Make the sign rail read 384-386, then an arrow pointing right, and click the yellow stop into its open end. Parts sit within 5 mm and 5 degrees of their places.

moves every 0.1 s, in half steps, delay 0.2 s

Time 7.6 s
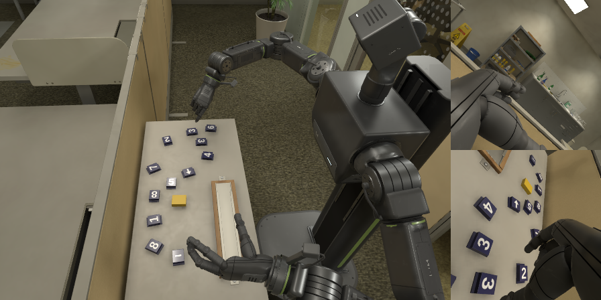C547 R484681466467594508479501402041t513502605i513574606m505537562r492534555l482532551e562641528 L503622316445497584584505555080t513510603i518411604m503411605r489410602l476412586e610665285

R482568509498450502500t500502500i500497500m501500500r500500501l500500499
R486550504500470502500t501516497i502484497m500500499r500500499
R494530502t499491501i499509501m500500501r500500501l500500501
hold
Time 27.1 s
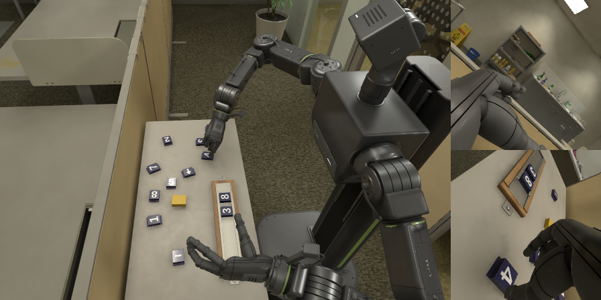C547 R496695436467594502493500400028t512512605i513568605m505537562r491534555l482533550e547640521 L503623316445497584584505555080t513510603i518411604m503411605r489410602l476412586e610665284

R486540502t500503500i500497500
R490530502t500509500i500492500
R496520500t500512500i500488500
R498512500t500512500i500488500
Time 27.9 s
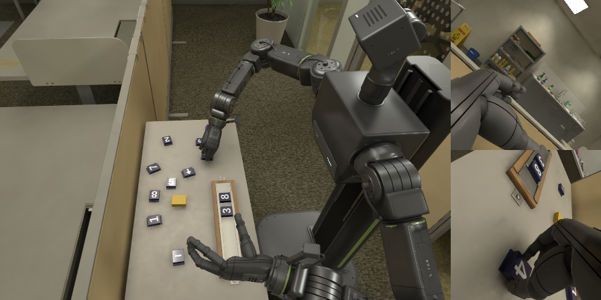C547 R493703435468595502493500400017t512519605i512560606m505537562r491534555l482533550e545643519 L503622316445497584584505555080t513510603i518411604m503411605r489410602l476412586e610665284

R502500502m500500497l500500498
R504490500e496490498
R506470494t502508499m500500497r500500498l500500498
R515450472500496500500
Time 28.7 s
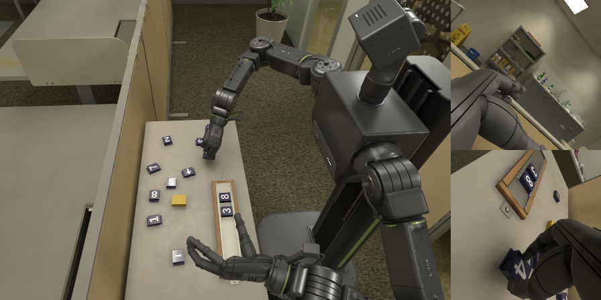C547 R496696430468595501496500400016t513520605i512560605m506537556r492534551l482533546e543641518 L503622316445497584584505555080t513510603i518411604m503411605r489410602l476412586e610665285

R562496364500480500500e421524406
R553514386498484500500
R540528417498488500500
R525528451
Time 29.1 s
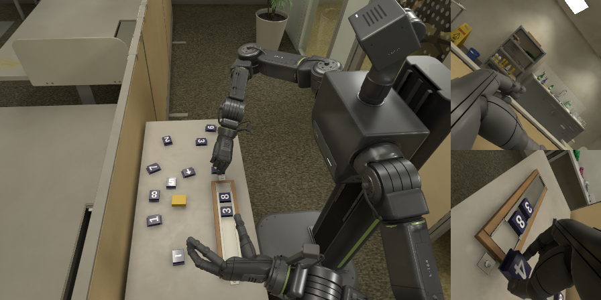C547 R505693408468595499507501400016t512520605i512560605m506537556r492535550l482534545e532644506 L503623315445497584584505555080t513510603i518411604m503411605r489410602l476412586e610665285

hold
R508508492
hold
hold
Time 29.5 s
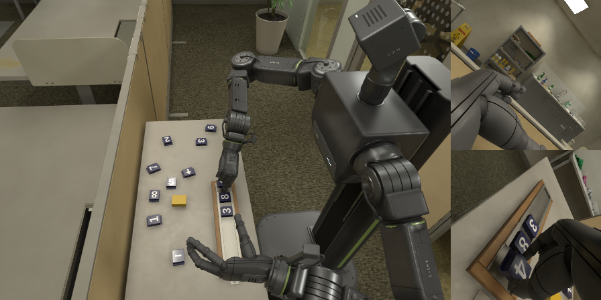C547 R509697399468595497510500401016t512520605i512560605m506537556r492535550l482534545e526648497 L503623315445497584584505555080t513510603i518411604m503411605r489410602l476412586e610665284

R502500502
hold
R500506502500498502500
R500512504498496502500
R500516502
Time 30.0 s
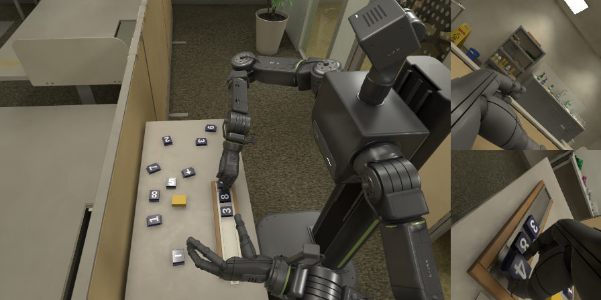C547 R509697399468595497511500401016t512520605i512560605m506537556r492535550l482534545e526648497 L503623315445497584584505555080t513510603i518411604m503411605r489410602l476412586e610665285

R500516502t500506499i501494499
R502512502t500502500i500498500
R502508502t500499500i500501500
R502504502t500499500i500501500
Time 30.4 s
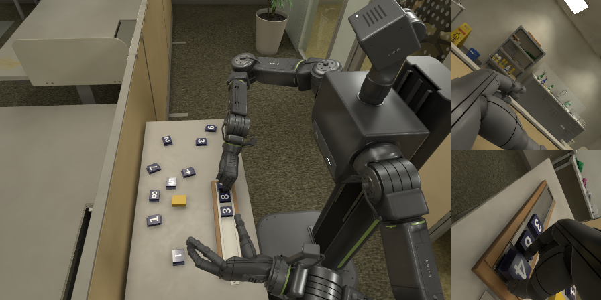C547 R509700399468594495512499401017t512519605i512560605m506537556r492535550l482534545e527649497 L503623315445497584584505555080t513510603i518411604m503411605r489410602l476412586e610665285

Rt500498500i500502500
Rt500498500i500502500
Rt500495500i500504500m500500501r500500501l500500501
Rt500496500i500502500m500500504r500499502
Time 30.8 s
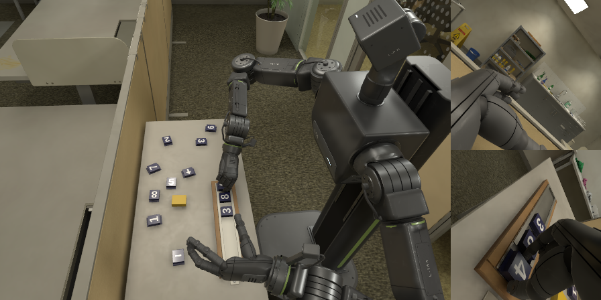C547 R509700399467594495512499401019t512517605i512562606m506537556r492535550l482534545e527650498 L503623315445497584584505555080t513510603i518411604m503411605r489410602l476412586e610665285

Rt500498500m500500505r500498503
Rm500500505r500498503l500500501
R502500500l500500501
R502500492r500500502l500500501
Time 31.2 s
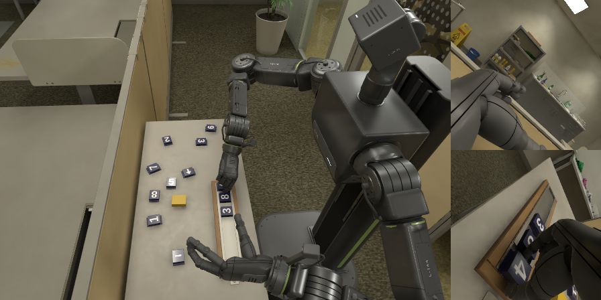C547 R509700399467594495512499401024t512514605i512565606m506537560r492533552l482534546e527650498 L503623315445497584584505555080t513510603i518411604m503411605r489410602l476412586e610665285

R503502482l500500501
R505500470r500501502l501499503
R505500460
R507498456
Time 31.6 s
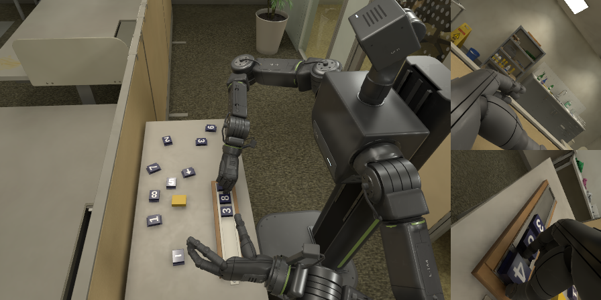C547 R509701398467594495512499401024t512514605i512565606m506537562r492533554l481534548e526650496 L503623315445497584584505555080t513510603i518411604m503411605r489410602l476412586e610665285

R507498454
R507498458
R507498466
R505498478
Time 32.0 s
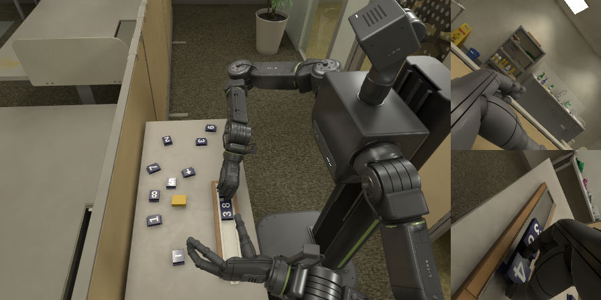C547 R510701390468594496512500401024t512514605i512564606m506537562r492534555l482533550e523652490 L503623315445497584584505555080t513510603i518411604m503411605r489410602l476412586e610665284

hold
hold
hold
R500496502t500501500i500499500
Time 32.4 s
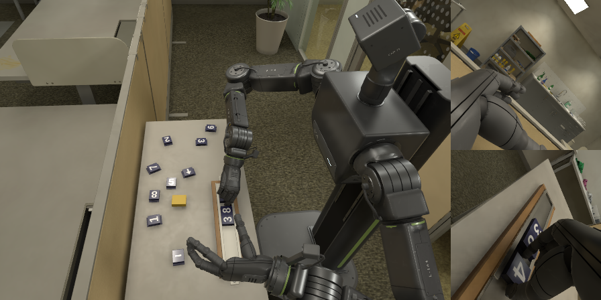C547 R510701387467594495512499401024t512514605i512564606m506537562r492534555l482533550e522653486 L503623315445497584584505555080t513510603i518411604m503411605r489410602l476412586e610665285

R498480498500502500500t500497500i500503500
R490462490500508498500
R477452471500524488500
R461452451501544480500e472478437
R450460436499560472500e472488419
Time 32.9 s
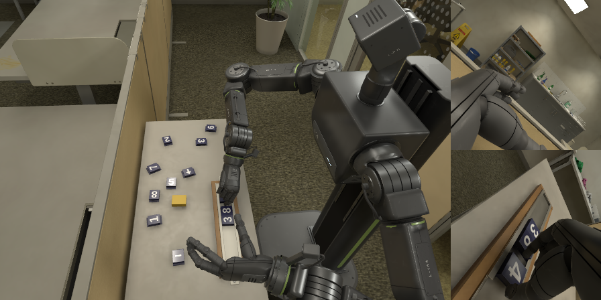C547 R510698386468595496511499401027t512512605i512566606m506537562r492534555l482533550e521652485 L503623315445497584584505555080t513510603i518411604m503411605r489410602l476412586e610665285

R442468430497570468500
R440478430493574466500
R440484430487578466500
R442490432483578467500
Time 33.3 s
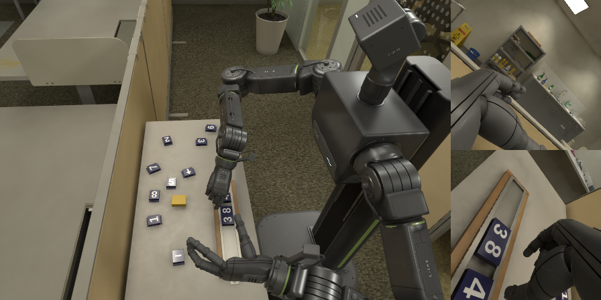C547 R502692377481598503483500402028t512511605i512567606m506537562r492534555l482533550e517650474 L503623315445497584584505555080t513510603i518411604m503411605r489410602l476412586e610665284

R442494432481578469500
R444498432477578471500
R444502432473578473500
R444506432471580477500e512520424
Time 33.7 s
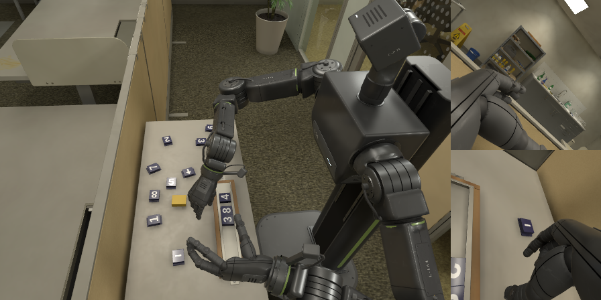C547 R493690366501600500443500418028t512511605i512567606m506537562r492534555l482533550e515653460 L503623315445497584584505555080t513510603i518411604m503411605r489410602l476412586e610665285

R446510432469578481500
R448514434468574485500
R454520437470568489500e520514425
R464526445476552493500e516502434
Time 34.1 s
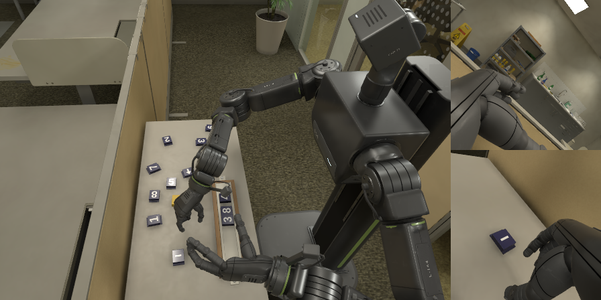C547 R484690354512598482414501449028t512511605i512567606m506537562r492534555l482533550e517656448 L503623315445497584584505555080t513510603i518411604m503411605r489410602l476412586e610665285

R475528455484536498500e510488446
R487520474490520500500
R492510488
R498504498498504502500
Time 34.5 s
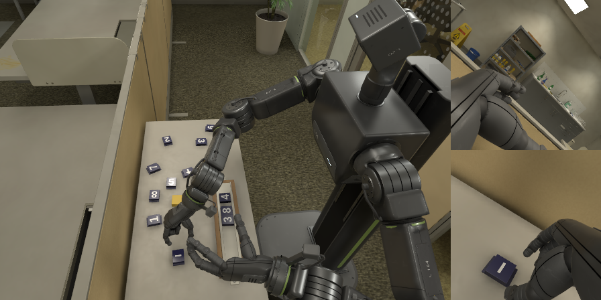C547 R477694344509593465402502479028t512511605i512567606m506537562r492534555l482533550e519657437 L503623315445497584584505555080t513510603i518411604m503411605r489410602l476412586e610665285

hold
R502500502
hold
R502508498
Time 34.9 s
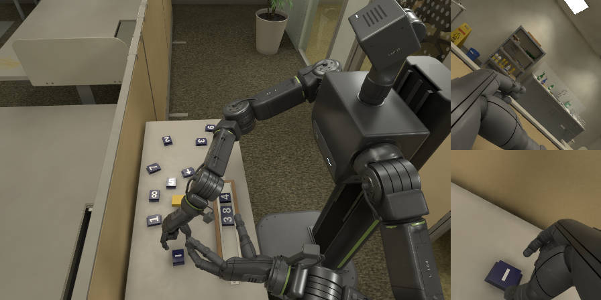C547 R476696342507593463401501483028t512511605i512567606m506537562r492534555l482533550e520656435 L503623315445497584584505555080t513510603i518411604m503411605r489410602l476412586e610665284

R502522492498500502500e502496488
R502536488e505496482
R502538486
R504532488t501506500i501494500
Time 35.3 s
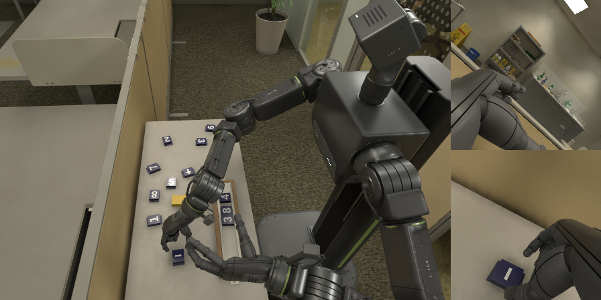C547 R476698341506593463401500483028t512511605i512567606m506537562r492534555l482533550e520656435 L503623315445497584584505555080t513510603i518411604m503411605r489410602l476412586e610665285

R504524492t501512500i501488500
R502514496t500513500i500488500
R502506498t500503499i500497499
Rt500506498i501493498m500500499r500500498l500500499
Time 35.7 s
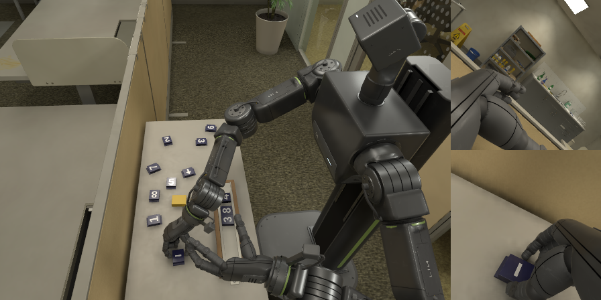C547 R476703339506592462401500483018t513518605i513560606m506537562r492534555l482533550e521657432 L503623315445497584584505555080t513510603i518411604m503411605r489410602l476412586e610665285

Rm500500497l500500498
Rt500507499i501492499r500500497
Rm500500497l501500498
R502496504m500500497r500500498l501500498
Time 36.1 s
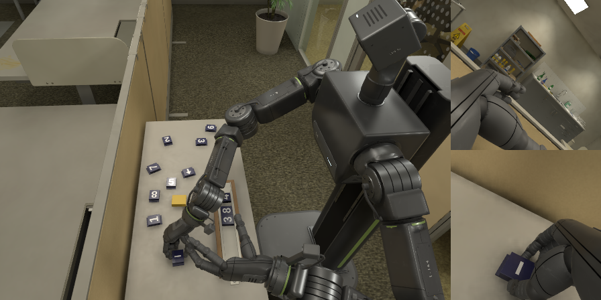C547 R476704339506592462401500483017t513519604i513559605m506537560r492534554l482533549e522657431 L503623315445497584584505555080t513510603i518411604m503411605r489410602l476412586e610665285

R506482508r500500498
R509464518500494500500
R521450543500478500500e470474563
R532448569500460500500m500500499r500501499l500501499e463470599
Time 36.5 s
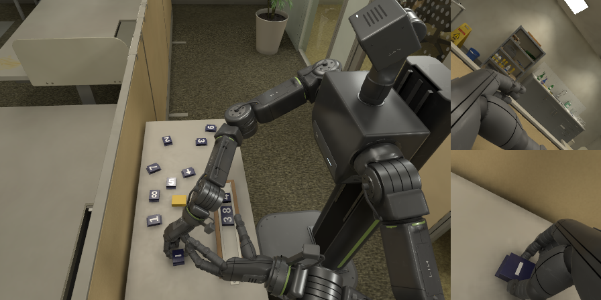C547 R477703339506592462401500483017t513518605i513559606m506537557r492533551l483533547e521657432 L503623315445497584584505555080t513510603i518411604m503411605r489410602l476412586e610665285

R541454589500442500500e464470625
R549464601500430498500e474474633
R551472606500424498500e484476626
R551478606500420498500
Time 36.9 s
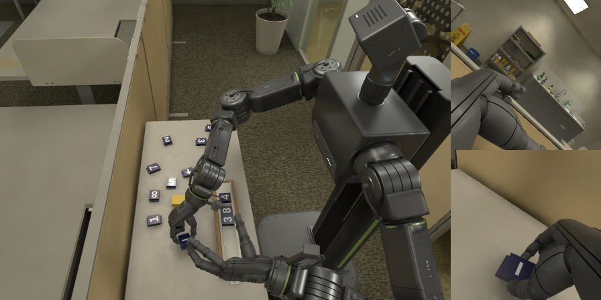C547 R482695349514593465408499462017t512518605i513559606m506537556r492534550l482534546e516653445 L503623315446497584584505555080t513510603i518411604m503411605r489410602l476412586e610665285

R551482604498420498500
R551488604498418498500
R551492604498418498500
R551496602498418498500
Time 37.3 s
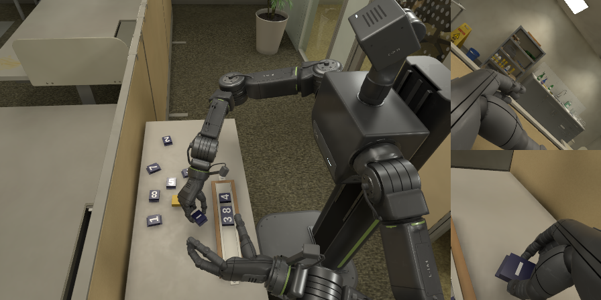C547 R490692366528593475432500427017t512518605i513559606m506537556r492534550l482534546e515650465 L503623315445497584584505555080t513510603i518411604m503411605r489410602l476412586e610665285

R553500602498418498500
R553504602498420498500
R551510598498424498500e517508543
R547514591498432498500e513502534
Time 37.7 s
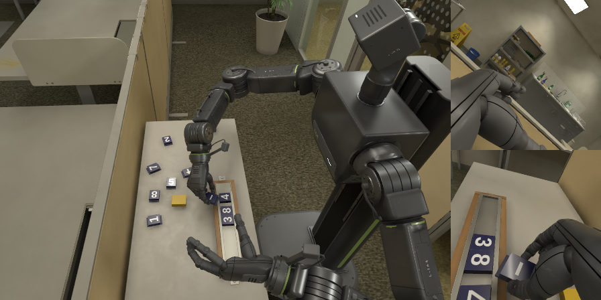C547 R499692383536593489470500405017t512518605i513559606m506537556r492534550l482534546e518651477 L503623315445497584584505555080t513510603i518411604m503411605r489410602l476412586e610665285

R538520573498448498500e511502528
R528524555500464500500
R517520533500480500500
R510512516
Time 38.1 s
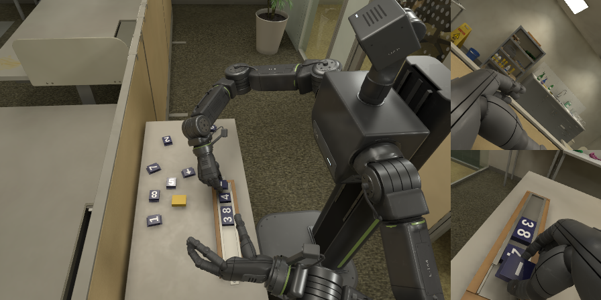C547 R506695397538592501505499400017t512518605i513559606m506537556r492534550l482534546e520652484 L503623315445497584584505555080t513510603i518411604m503411605r489410602l476412586e610665285

hold
hold
hold
R502506500
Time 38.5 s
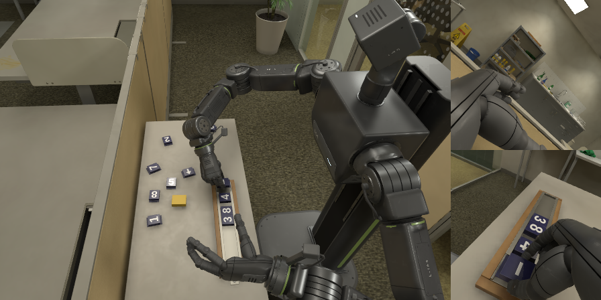C547 R507697399538592504511499401017t512518605i513559606m506537556r492534550l482534546e521653486 L503623315445497584584505555080t513510603i518411604m503411605r489410602l476412586e610665285

R502514498
R502518498
R502518500t501505499i500495499r500501499
R502514502t500502500i500498500r500500499
Rt500499500i500501500r500499500
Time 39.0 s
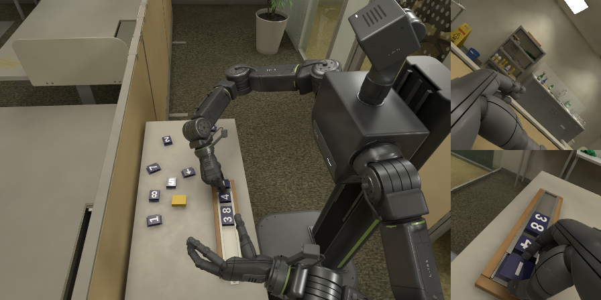C547 R507699399538592504511500401017t512518605i513559606m506537556r492534550l482534546e521654485 L503623315445497584584505555080t513510603i518411604m503411605r489410602l476412586e610665285

R502504502t500499500r500500501
Rt500498500i500502500
Rt500497500i500503500
Rt500496500i500505500m500500501r500500501l500500501
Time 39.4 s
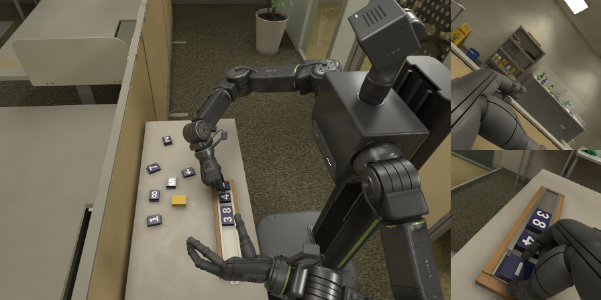C547 R507701399538592504511500401019t512517605i513560606m506537556r492534550l482534545e522655485 L503623315445497584584505555080t513510603i518411604m503411605r489410602l476412586e610665285

Rt500498500i500504500m500500504r500500502l500499502
Ri500502500m500500505r500499503
R502498498l500499502
R504500488m500500503
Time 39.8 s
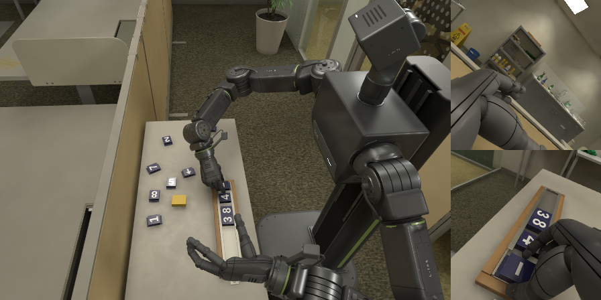C547 R507701399538592504511500401024t512514605i513565606m506537557r492534552l482534546e522655485 L503623315445497584584505555080t513510603i518411604m503411605r489410602l476412586e610665285

R505500478r500500502l500500501
R505500466l500500502
R507498460
R507498456500502500500
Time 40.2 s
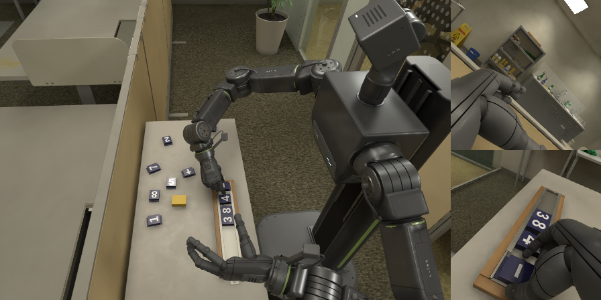C547 R508701397538592504511500401025t512514605i513565606m506537562r492534554l482533548e521655484 L503623315445497584584505555080t513510603i518411604m503411605r489410602l476412586e610665285

R507498458
R507498462
R505498470500500500500
hold
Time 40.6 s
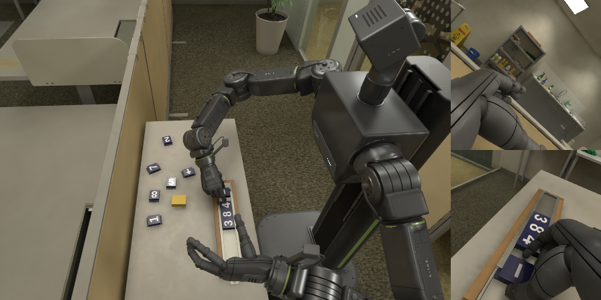C547 R508701390538592504510500401025t512514605i513565606m506537562r492534555l482533550e520656478 L503623315445497584584505555080t513510603i518411604m503411605r489410602l476412586e610665285

hold
R502500500
hold
hold
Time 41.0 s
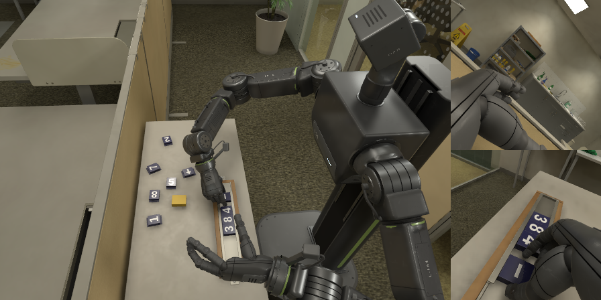C547 R509701386538592504510500401025t512514605i513565606m506537562r492534555l482533550e519656475 L503623315445497584584505555080t513510603i518411604m503411605r489410602l476412586e610665285

R500478510500502500500t500496500i500504500
R495460522500508504500t500495500i500505500e497472526
R485448548500526512500
R478450575501546522500
R471460595503562530500
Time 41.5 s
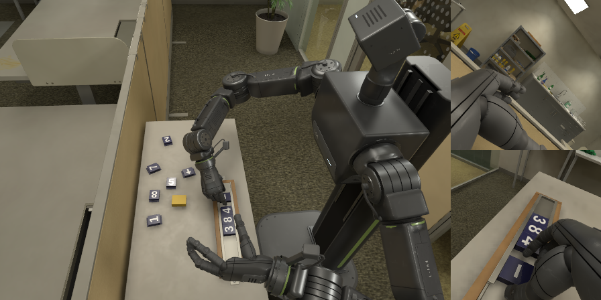C547 R508699387538592503509500400029t512511605i513568606m506537562r492534555l482533550e519655476 L503623315445497584584505555080t513510603i518411604m503411605r489410602l476412586e610665285

R471468603505572532500
R471478603507576534500
R469482603511578534500
R469488601515578532500
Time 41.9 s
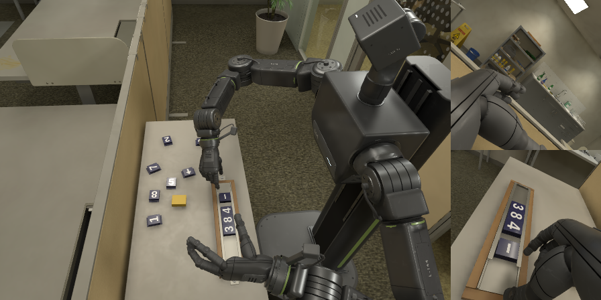C547 R504692401524597496479501402032t512509605i513570606m506537562r492534555l482533550e524647494 L503622316446497584584505555080t513510603i518411604m503411605r489410602l476412586e610665285

R467490601519580531500
R467494599523580529500
R465498599527582527500
R463502601531582525500e506494506
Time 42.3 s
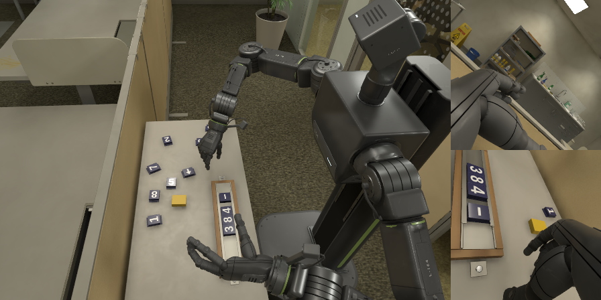C547 R498690417504600498440501420032t512509605i513570606m506537562r492534555l482533550e533642508 L503622316445497584584505555080t513510603i518411604m503411605r489410602l476412586e610665285

R463506601533580521500e492480496
R463512599534576515500e476448483
R465518593532570511500e463406471 Le498500500
R470522583528554509500e467404471
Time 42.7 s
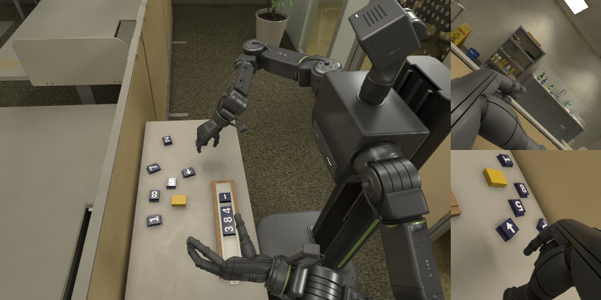C547 R492690434493599514411501455032t512509605i513570606m506537562r492534555l482533550e536641511 L503623316445497584584505555080t513510603i518411604m503411605r489410602l476412586e610665285

R476524569520538505500e477430473
R485518546514522502500e486464484
Re492484492
hold
